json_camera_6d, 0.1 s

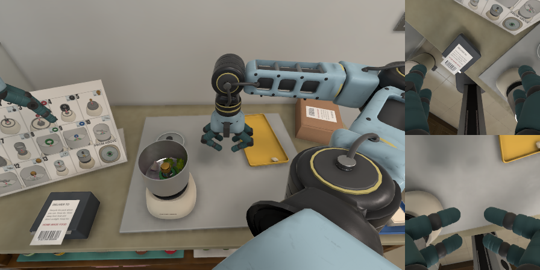R 69 35 556, 7 71 70, 99 5 -15, 24, tips 19 -20 109, 19 20 109, -19 20 109, -19 -20 109. L -381 -12 392, 0 69 72, 69 -52 50, 112, tips 19 66 131, 19 -66 131, -19 -66 131, -19 66 131. Base. Head -46 46. Camera 608, 0 -69 -72
{"right": {"position": [0.069, 0.035, 0.556], "rotation": [0.148, -0.697, 0.701, 0.987, 0.054, -0.155], "gripper": 0.024, "thumb": [0.019, -0.020, 0.109], "index": [0.019, 0.020, 0.109], "middle": [-0.019, 0.020, 0.109], "ring": [-0.019, -0.020, 0.109]}, "left": {"position": [-0.381, -0.012, 0.392], "rotation": [-0.724, -0.498, 0.477, 0.689, -0.523, 0.501], "gripper": 0.112, "thumb": [0.019, 0.066, 0.131], "index": [0.019, -0.066, 0.131], "middle": [-0.019, -0.066, 0.131], "ring": [-0.019, 0.066, 0.131]}, "base": [0.000, 0.000, 0.000], "head": [-0.810, 0.807]}

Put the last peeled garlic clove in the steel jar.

{"right": {"position": [0.122, 0.039, 0.586], "rotation": [0.548, -0.632, 0.548, 0.821, 0.279, -0.499], "gripper": 0.024, "thumb": [0.019, -0.020, 0.109], "index": [0.019, 0.020, 0.109], "middle": [-0.019, 0.020, 0.109], "ring": [-0.019, -0.020, 0.109]}, "left": {"position": [-0.381, -0.012, 0.392], "rotation": [-0.724, -0.498, 0.477, 0.690, -0.523, 0.501], "gripper": 0.112, "thumb": [0.019, 0.066, 0.131], "index": [0.019, -0.066, 0.131], "middle": [-0.019, -0.066, 0.131], "ring": [-0.019, 0.066, 0.131]}, "base": [0.000, 0.000, 0.000], "head": [-0.810, 0.807]}
